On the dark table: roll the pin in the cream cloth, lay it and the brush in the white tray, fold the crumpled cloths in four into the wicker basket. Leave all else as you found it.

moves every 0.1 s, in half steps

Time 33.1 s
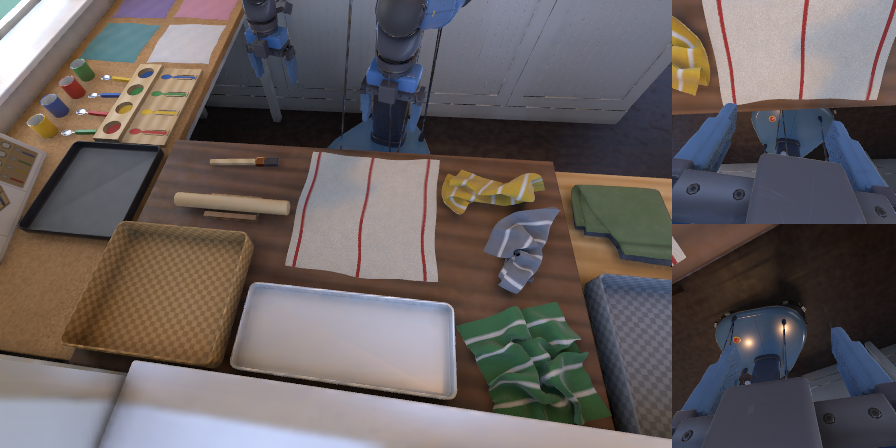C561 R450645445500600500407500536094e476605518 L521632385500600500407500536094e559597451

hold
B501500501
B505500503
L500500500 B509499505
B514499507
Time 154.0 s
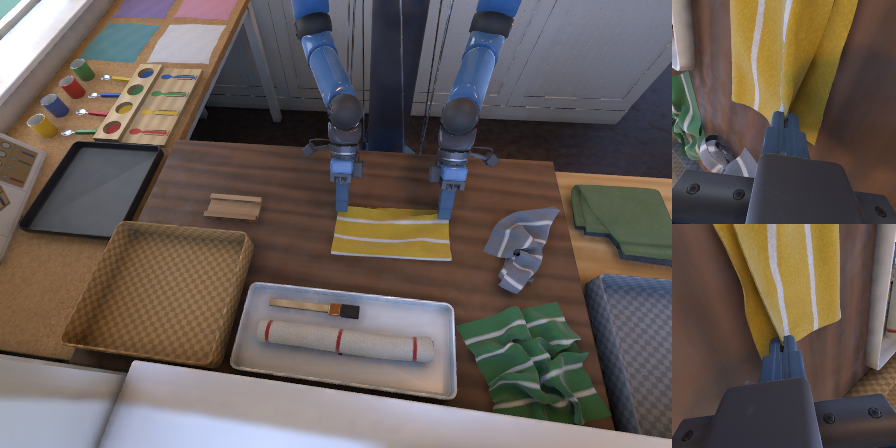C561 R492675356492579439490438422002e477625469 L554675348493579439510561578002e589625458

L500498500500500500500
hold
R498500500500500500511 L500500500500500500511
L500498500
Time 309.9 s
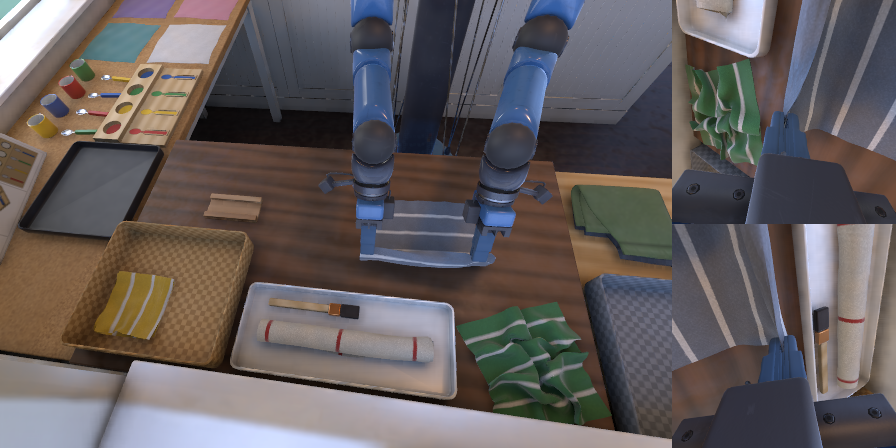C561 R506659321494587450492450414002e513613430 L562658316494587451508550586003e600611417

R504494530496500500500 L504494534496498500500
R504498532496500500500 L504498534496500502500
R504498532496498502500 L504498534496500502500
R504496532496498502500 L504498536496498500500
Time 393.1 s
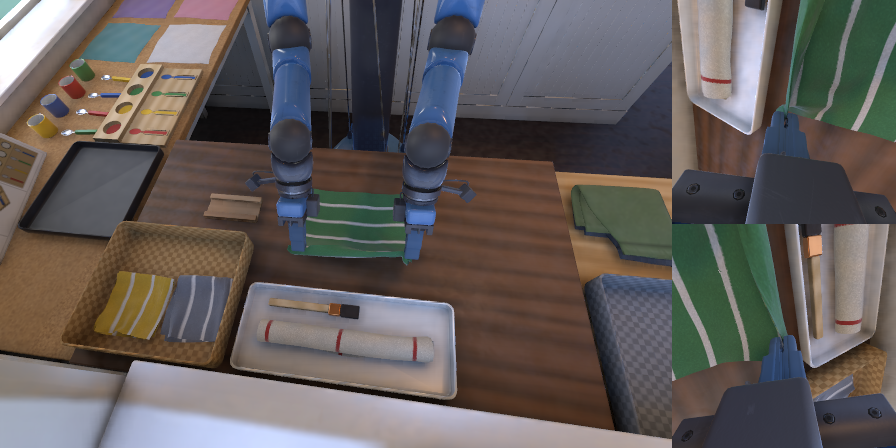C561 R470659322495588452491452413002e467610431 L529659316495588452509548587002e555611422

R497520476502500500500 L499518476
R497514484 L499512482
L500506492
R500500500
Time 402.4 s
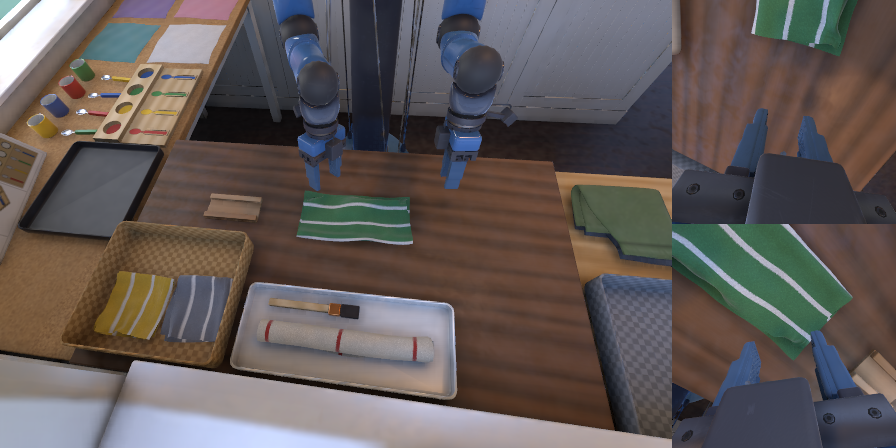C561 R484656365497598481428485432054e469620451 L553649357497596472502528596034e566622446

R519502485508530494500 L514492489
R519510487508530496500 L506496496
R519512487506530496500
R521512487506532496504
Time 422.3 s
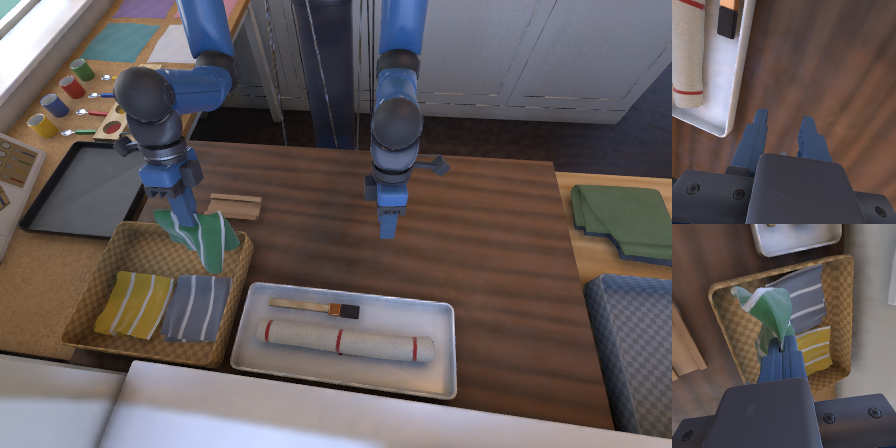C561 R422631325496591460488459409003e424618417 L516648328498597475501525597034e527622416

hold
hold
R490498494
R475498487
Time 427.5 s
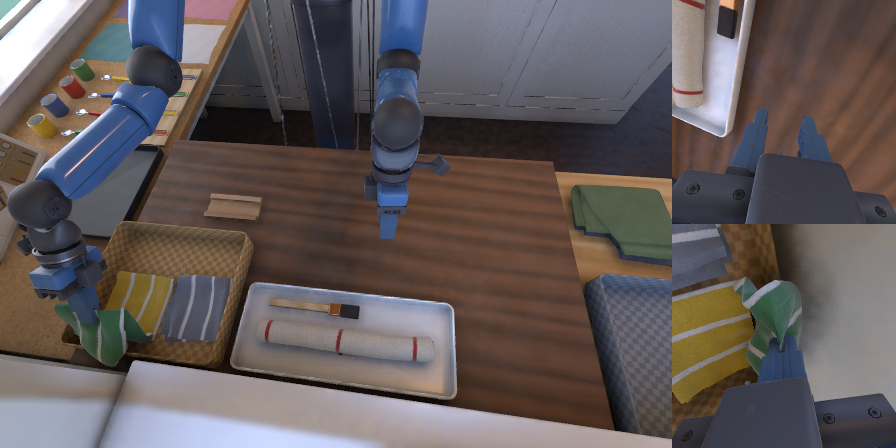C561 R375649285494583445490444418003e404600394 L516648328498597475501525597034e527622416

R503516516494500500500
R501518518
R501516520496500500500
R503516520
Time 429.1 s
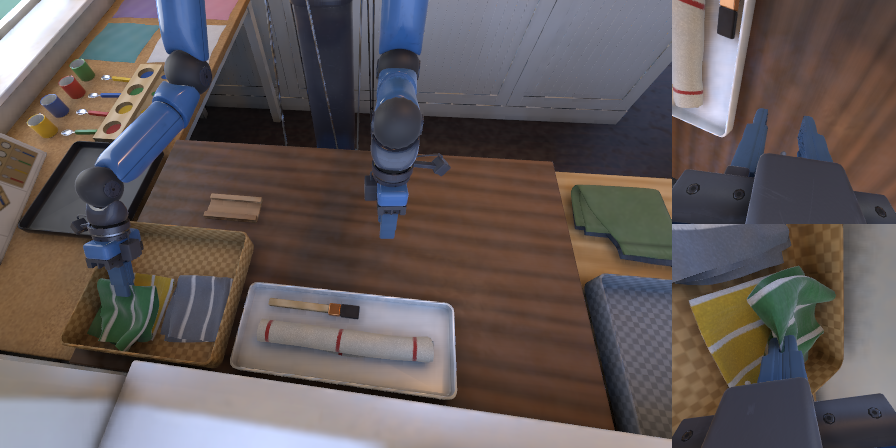C561 R377664302493576435490435425003e409615415 L516648328498597475501525597034e527622416

R501514520496500500500
R503514518494500500500
R503516518
R501512514496500502500
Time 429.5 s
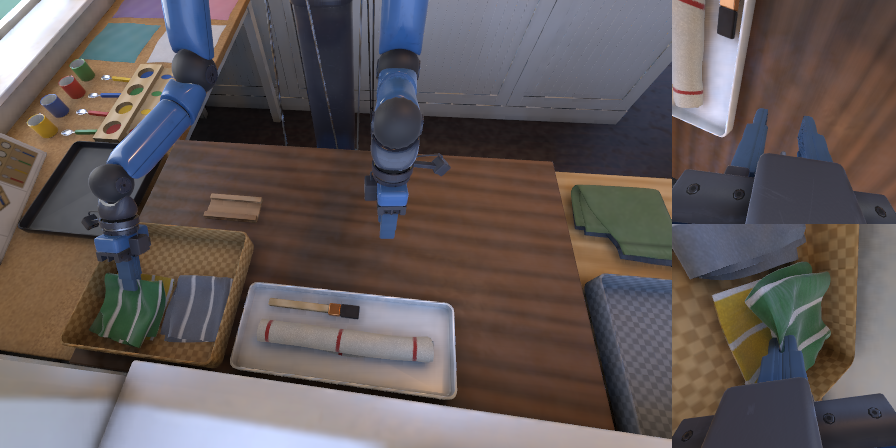C561 R377668306493574433490433427003e410618420 L516648328498597475501525597034e527622416

R501510512
R500506506498500500500
R500500502
hold
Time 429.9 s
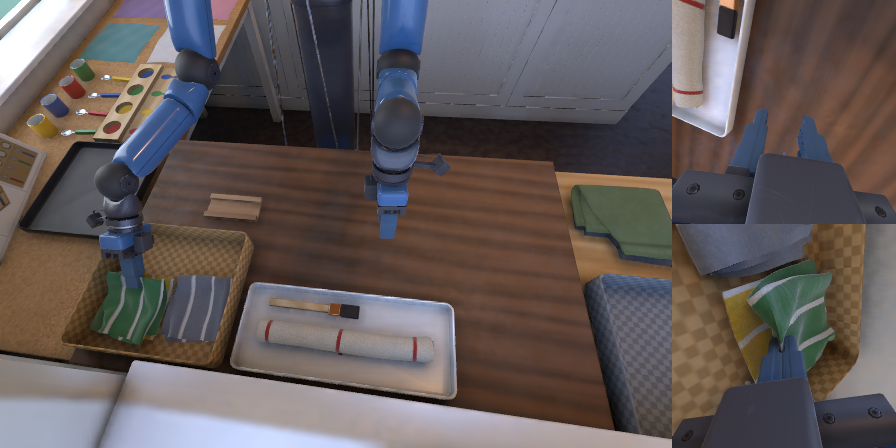C561 R378669307493573432491432428003e411619421 L516648328498597475501525597034e527622416

hold
R500500502
R502502506
R502506510498498500500
R501506512
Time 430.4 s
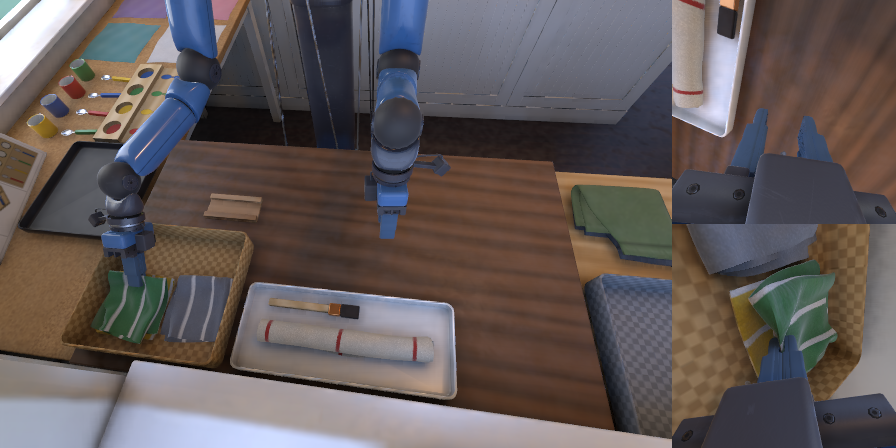C561 R378670309493573432491431428003e411619423 L516648328498597475501525597034e527622416

R500504510
R500502506498500500500
hold
hold
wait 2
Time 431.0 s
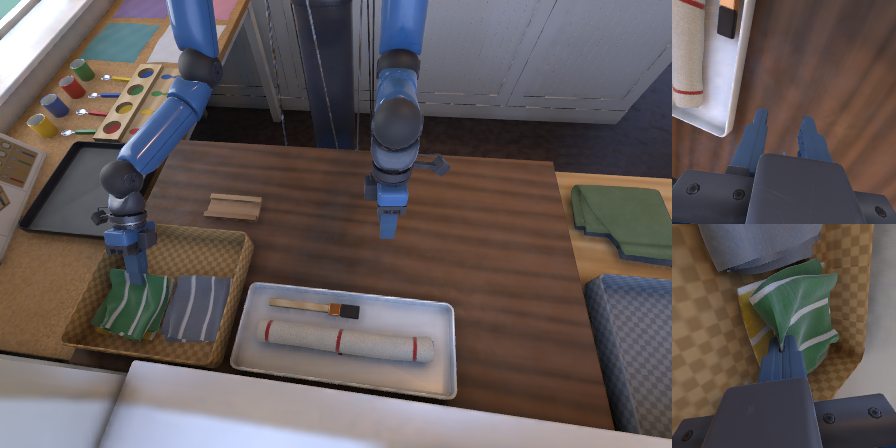C561 R378671310493572431491431429003e412620424 L516648328498597475501525597034e527622416

R500498502500500500510
R500498504500502500521
R500496510502502500500
R503492516506500500522
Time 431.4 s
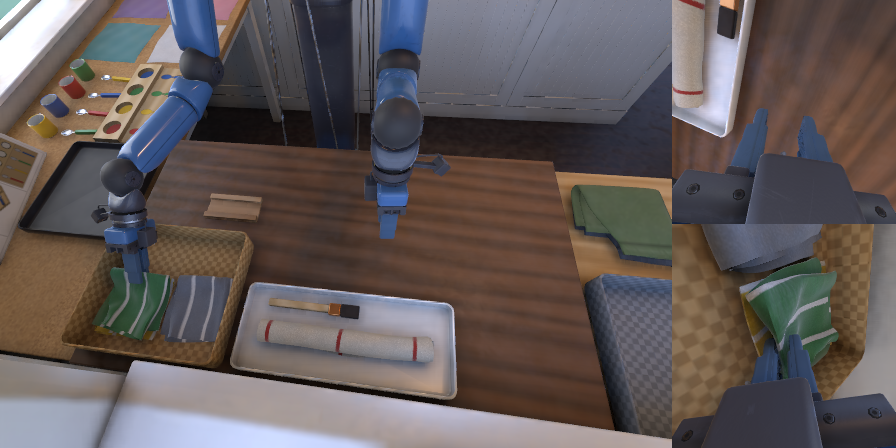C561 R378670311493573432491432428020e412620425 L516648328498597475501525597034e527622416

R503490520508500500500
R501490520510500500500
R501490518510500498500
R503490518510500498503
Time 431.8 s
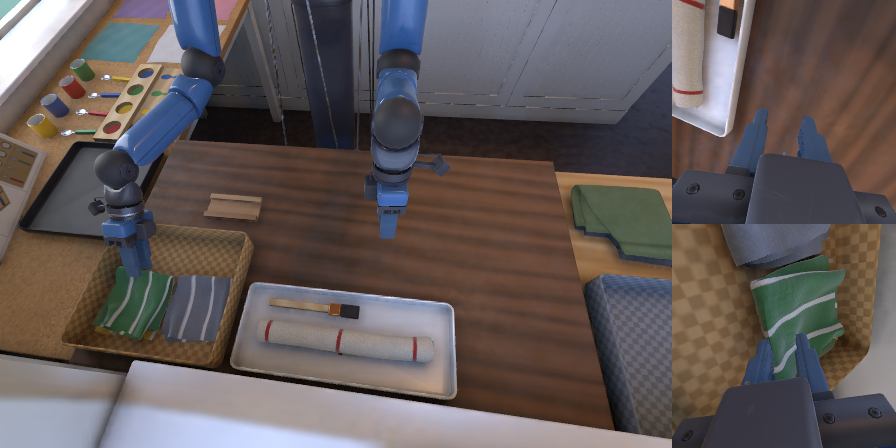C561 R378668316493578437490437423028e412621426 L516648328498597475501525597034e527622416

R503490516510500500500
R503486514510500500500
R502484510510500500500
R500482506508500500500
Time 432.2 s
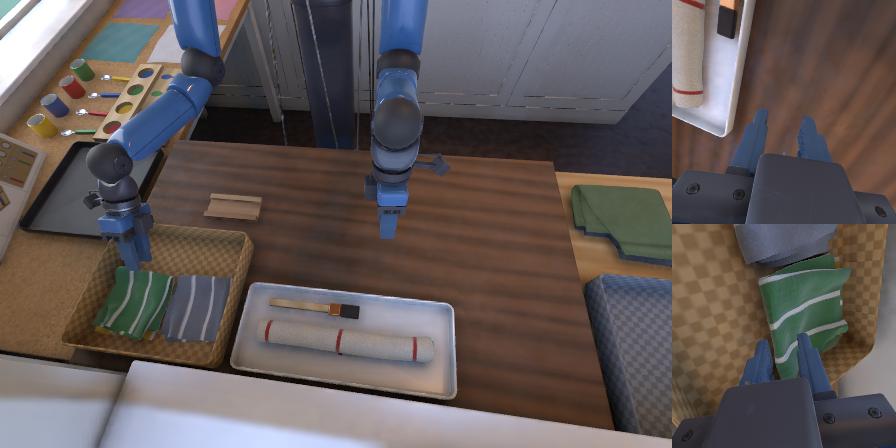C561 R379665318494582443490443419028e413620426 L516648328498597475501525597034e527622416

R500480506508500498500
R500480506508500498500
R500480504508500500500
R500482506508500500500
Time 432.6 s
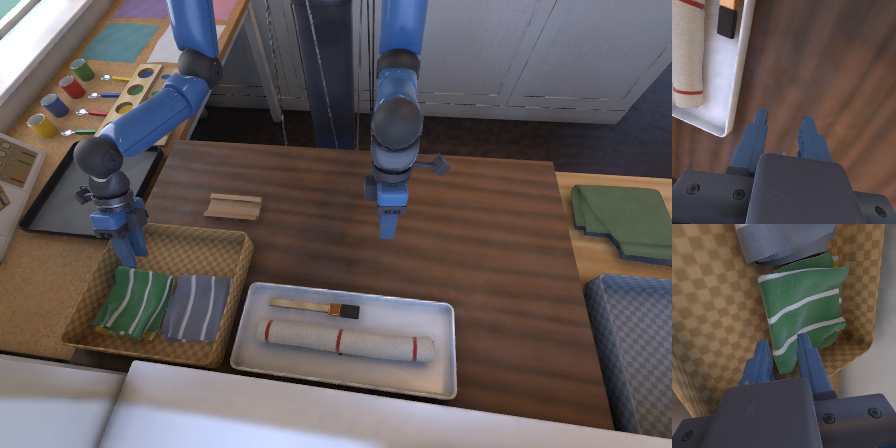C561 R379660319494585448489448415028e412620424 L516648328498597475501525597034e527622416

R500484506506500500500
R500488502504500500500
R500494500
hold
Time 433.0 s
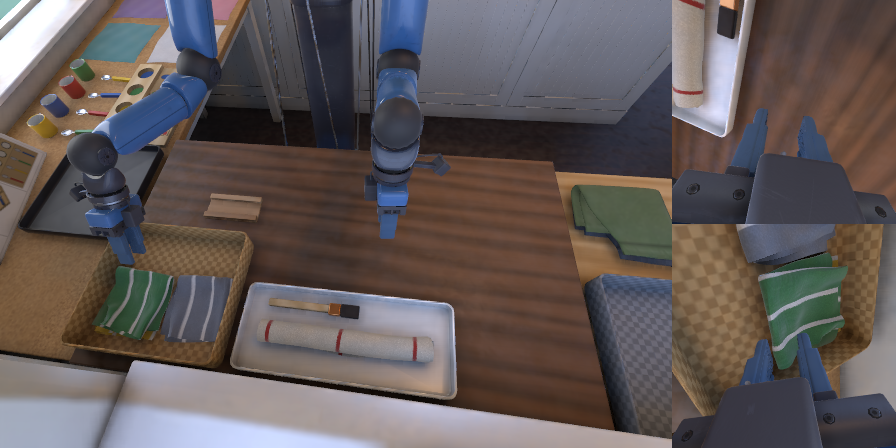C561 R379658320495587450489450414028e411619423 L516648328498597475501525597034e527622416

hold
R496498494
R491494486
R485490479502500500500
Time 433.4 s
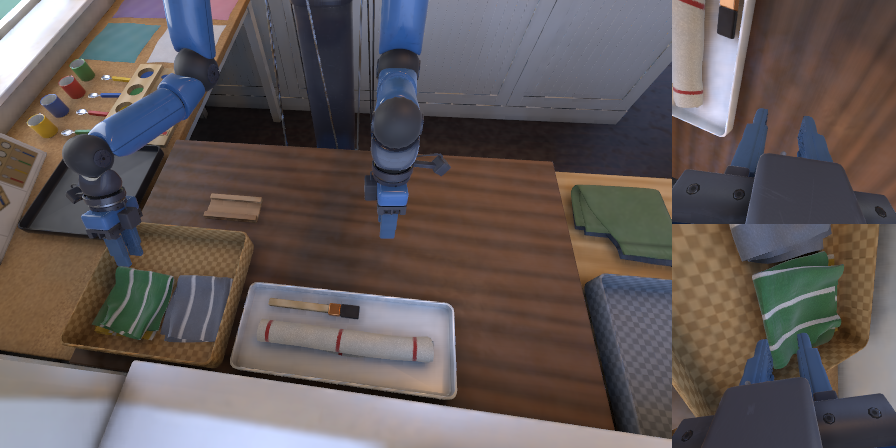C561 R378658318495587450489450414028e411618421 L516648328498597475501525597034e527622416

R483488473
R481488471502500500500
R481488471
R481486471502500500500
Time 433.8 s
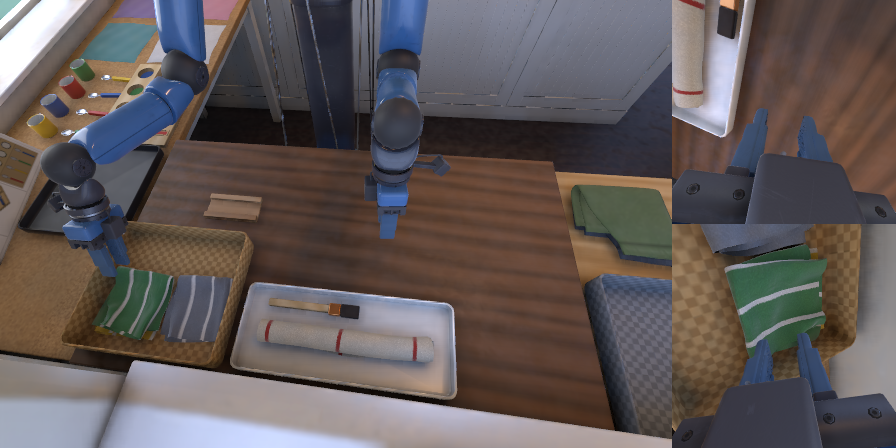C561 R373655311495587452489452413028e407615414 L516648328498597475501525597034e527622416

R481486471
R481486471502498500500
R481488471
R483490477502500500500
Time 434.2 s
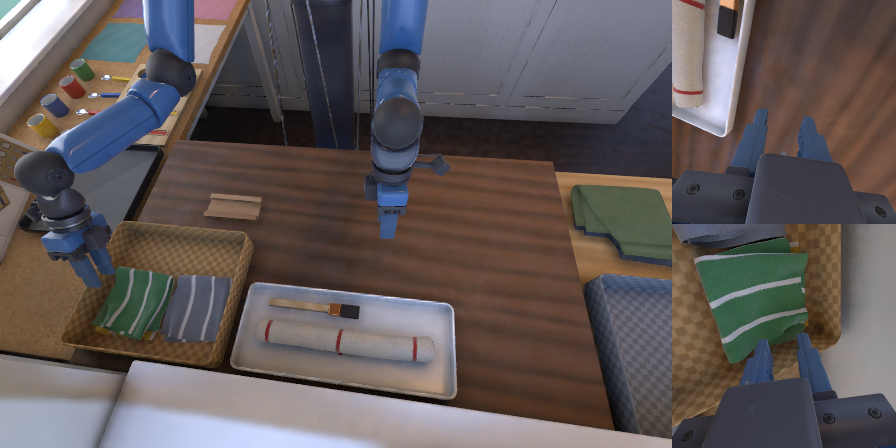C561 R369653305495588453490453412028e403610406 L516648328498597475501525597034e527622416

R489492484
R496494492
hold
hold
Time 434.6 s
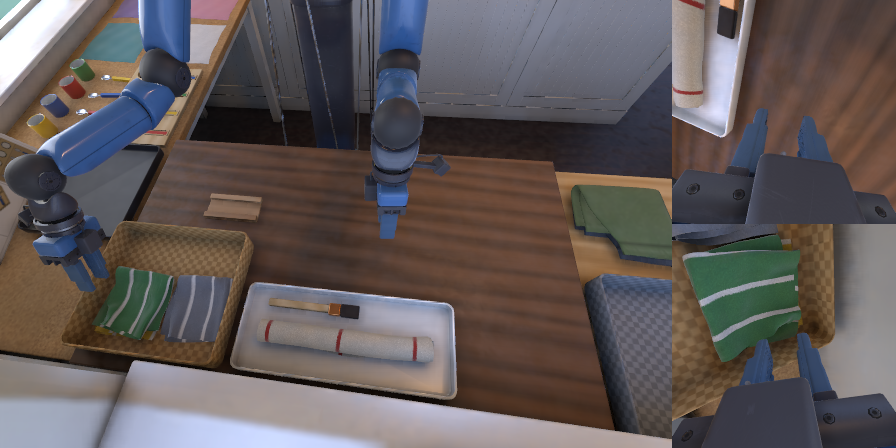C561 R368652303495588454490453412028e402607404 L516648328498597475501525597034e527622416

R502506496500500500497
R505512488
R511518481498500500500
R513524475496500500492
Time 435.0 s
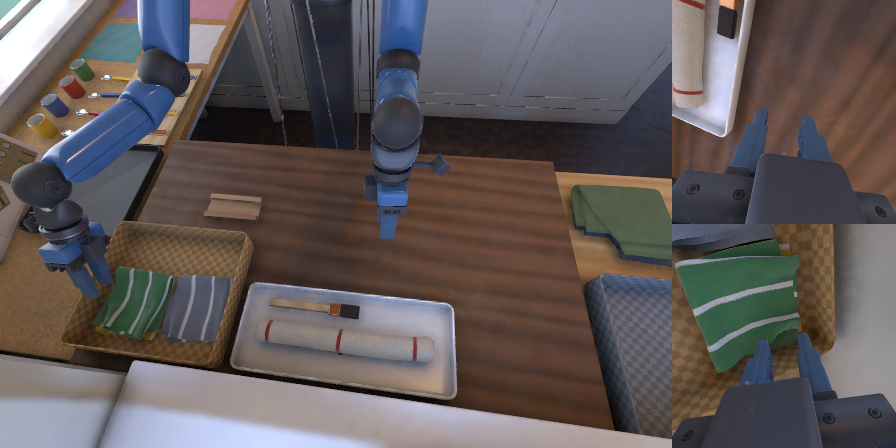C561 R370655300495588453489453413026e402607402 L516648328498597475501525597034e527622416

R515526475
R515524475498500500492
R515524475
R515524475498500500495
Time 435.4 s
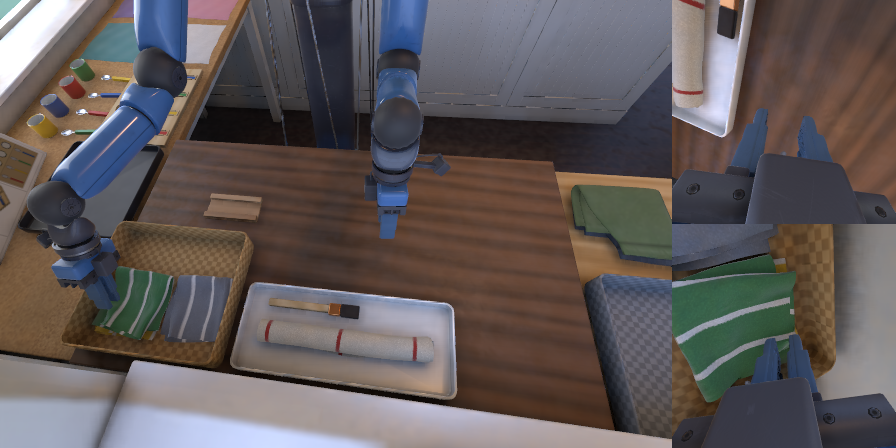C561 R373661294495587452490451413006e403604398 L516648328498597475501525597034e527622416

R515526475496500500500
R513524475
R511526477
R509528476
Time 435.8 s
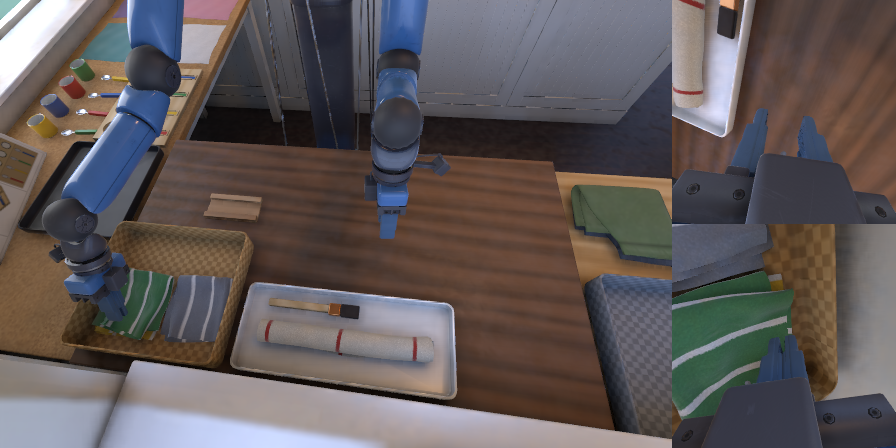C561 R375667289495587450490450414004e403599393 L516648328498597475501525597034e527622416

R509530478
R507528480
R499522488
R492514498
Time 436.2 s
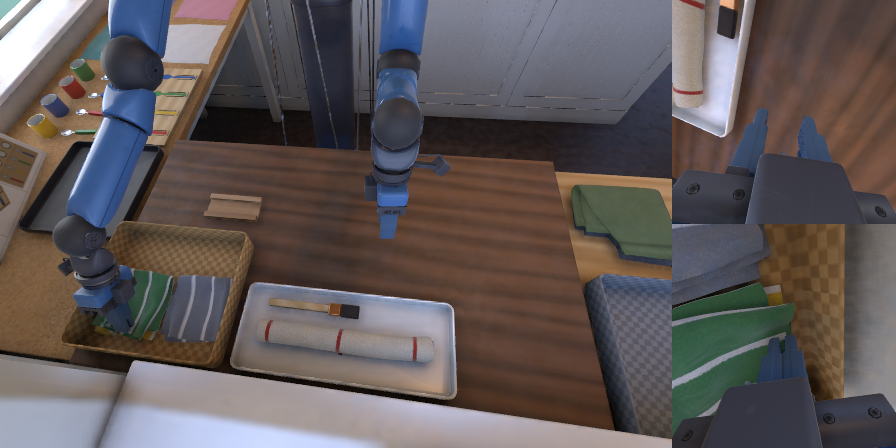C561 R376673285495587450490450414004e402589384 L516648328498597475501525597034e527622416

R492508502
R496502502
hold
hold
hold
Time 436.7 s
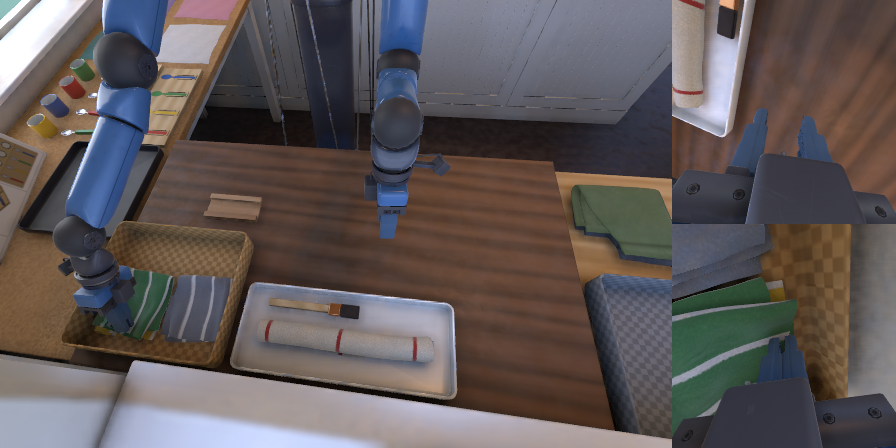C561 R375673286495587450490450414004e400587383 L516648328498597475501525597034e527622416

R496500500498502500500
R490498500496502500500
R484498503496500500500
R478498505494500500500
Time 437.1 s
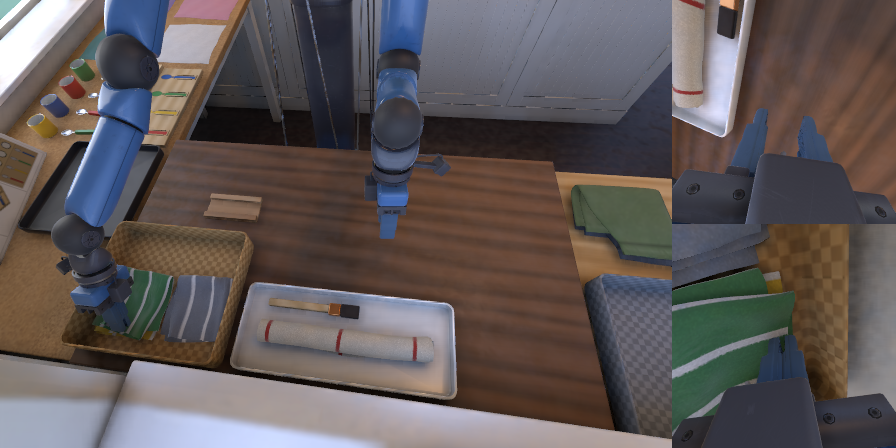C561 R373673286495585448489448415004e400588384 L516648328498597475501525597034e527622416

R478498503492500502500
R478500503494500502500
R478500503494500500500
R478498501
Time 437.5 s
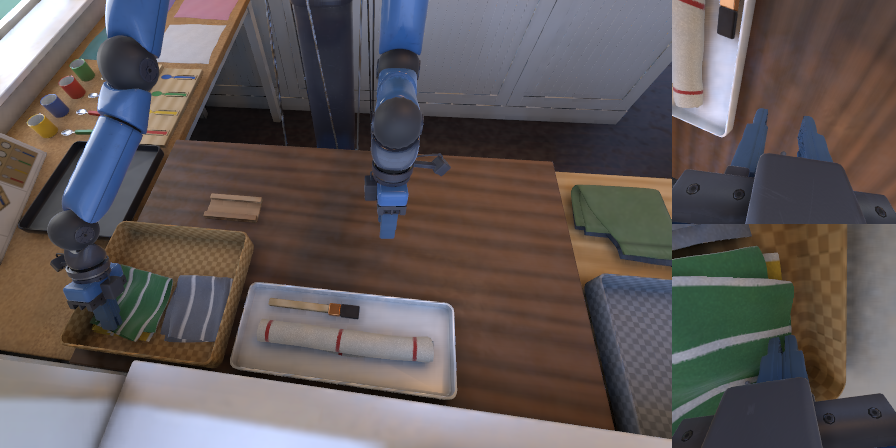C561 R368673287494583444489444418004e398591387 L516648328498597475501525597034e527622416

R478500503496500500500
R476498503
R478500505498500500500
R480496503496500502500
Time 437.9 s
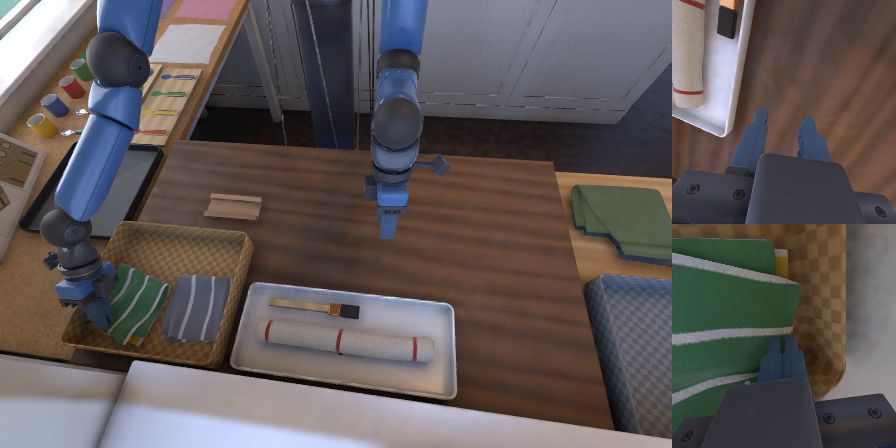C561 R363673287494581442489442419004e395588386 L516648328498597475501525597034e527622416

R484492507498500502500
R488488511502500500504
R495484512504500498500
R501482512504500500506
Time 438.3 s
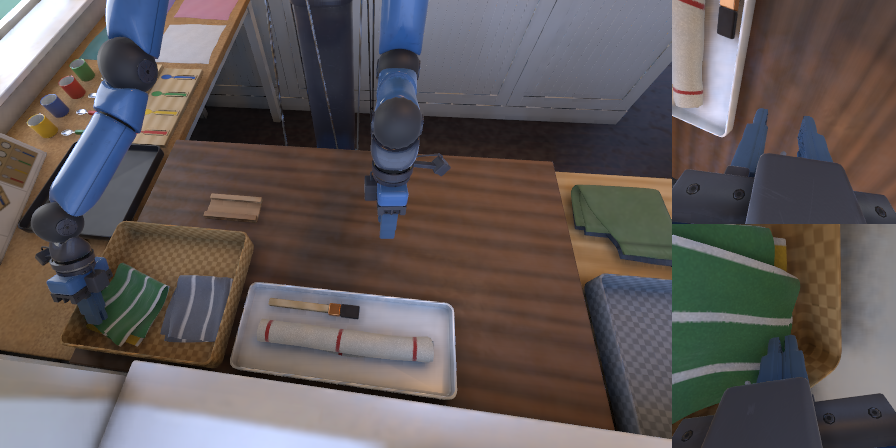C561 R361670289494582443489443419004e395593390 L516648328498597475501525597034e527622416

R505482512504500500500
R507482512504500500504
R505482512504500500500
R507482514504500500503
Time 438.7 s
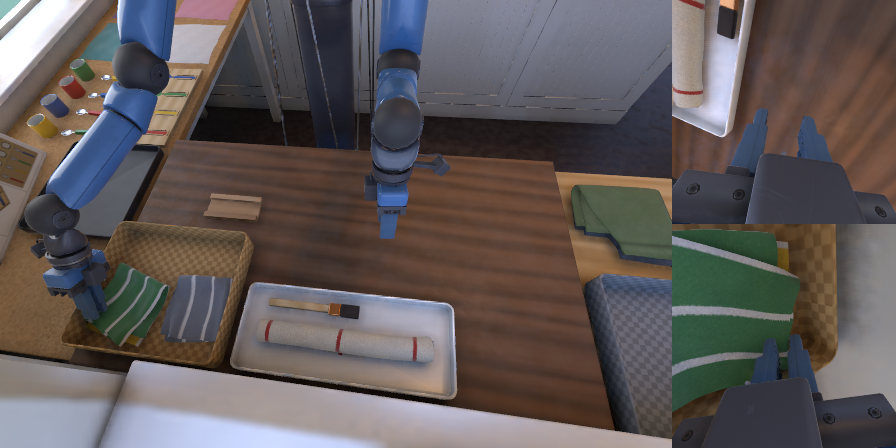C561 R362666292494584446490445417016e397598394 L516648328498597475501525597034e527622416

R507482512504500500500
R507482512506500500504
R505480512
R505482514504500498503
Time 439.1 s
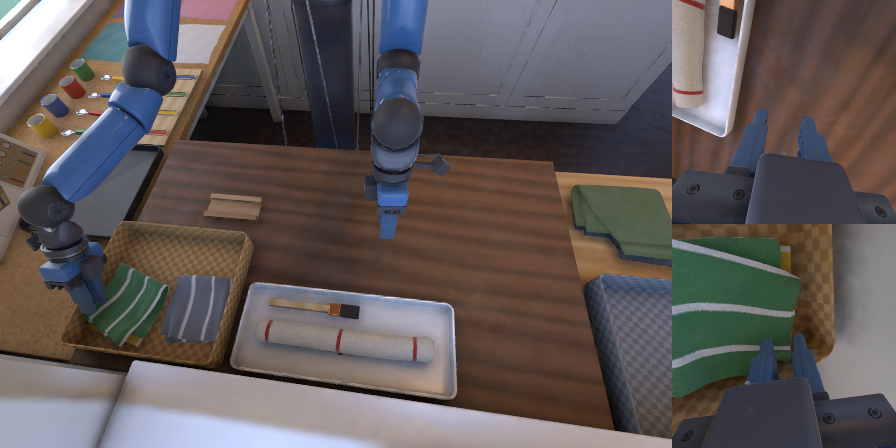C561 R363663295494586449489448415023e399601397 L516648328498597475501525597034e527622416

R505482514506500498500
R505480512504500500503
R507482512504500500500
R507484512504500500500
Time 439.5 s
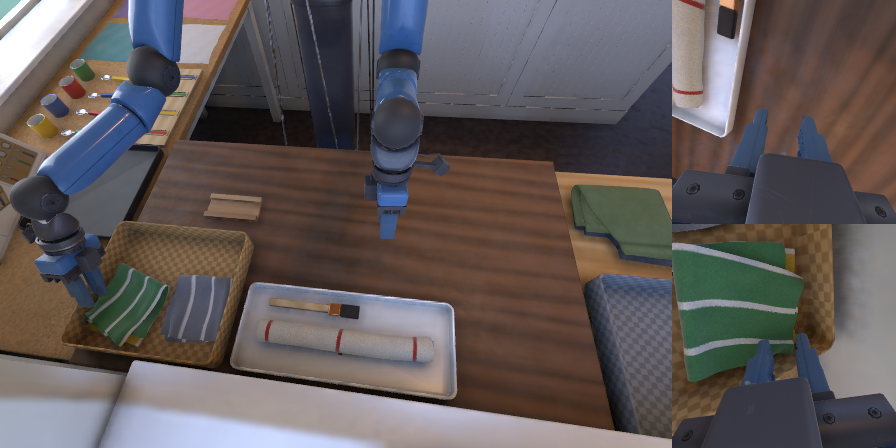C561 R364659297495587452489451413026e400603399 L516648328498597475501525597034e527622416

R504484510504500500500
R502490508
hold
R500498500500500500503
hold
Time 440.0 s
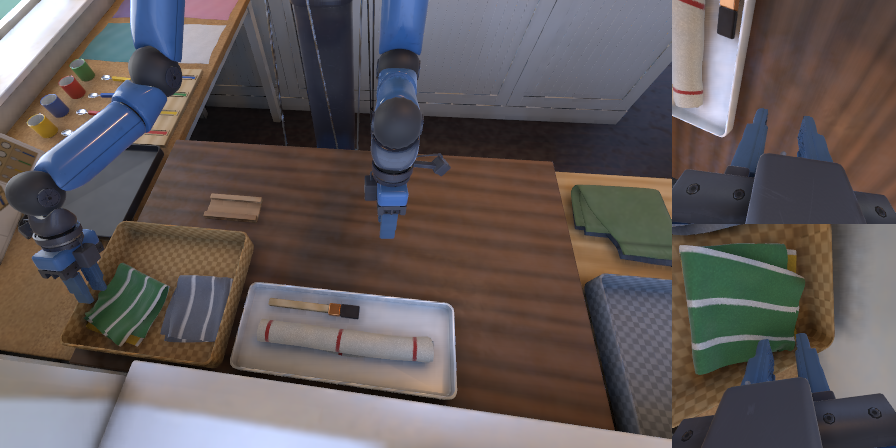C561 R365657299495588453489453413026e400604400 L516648328498597475501525597034e527622416

hold
hold
hold
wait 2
R502504498500500500496
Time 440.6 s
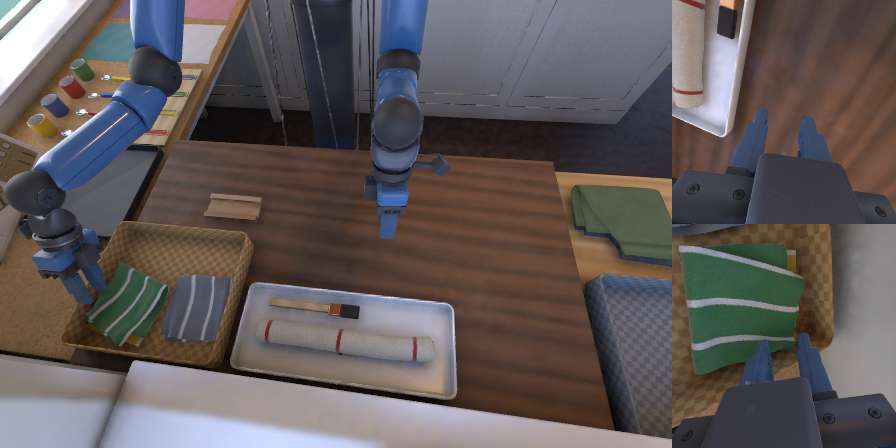C561 R365657299495588453489453413029e400604399 L516648328498597475501525597034e527622416

R502510492498500500492
R503518488
R505522484496500500492
R505524482496500500492
